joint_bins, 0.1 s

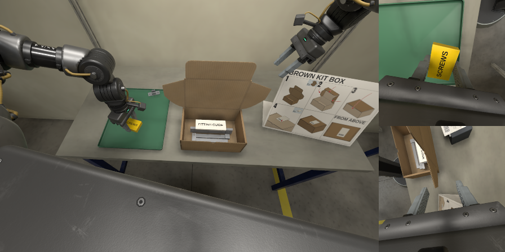R joints 108 17 -125 51 -62 55 32, 668 -203 325, -8 41 -91, 98 19 0, 60. L joints 96 53 -118 124 -68 -11 63, 401 347 136, 1 0 -100, -100 9 -1, 49. Torso joints 877. Base. Head 14 59. Camera 116 17 698, 51 12 -85, 24 -97 0

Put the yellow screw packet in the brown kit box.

130 127 127 128 127 130 128 140 130 114 130 127 127 132 145 91 123 128 128 128 128 128
